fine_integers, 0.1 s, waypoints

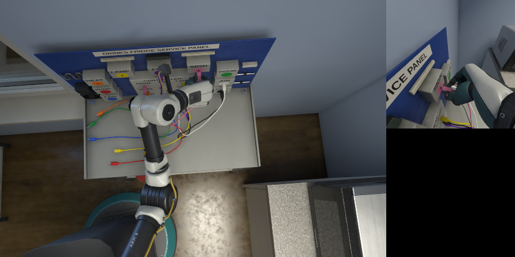R 564 -522 341, 62 -15 -77, -19 -98 4, 2, tips 14 33 124, 16 56 126, 6 44 65, -10 42 57, -22 42 52. Base. Camera 248 -440 1270, 17 -3 -98, -19 -98 0
56387,-52225,34140,28540,-2565,10215,202,1386,3309,12406,1600,5597,12561,630,4424,6476,-974,4225,5731,-2176,4152,5201,0,0,0

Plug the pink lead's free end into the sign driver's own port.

56482,-52212,34111,28517,-2575,10266,0,1683,4361,12156,1800,4547,12211,630,4424,6376,-983,4219,5729,-2117,4159,5195,-22,-6,-4
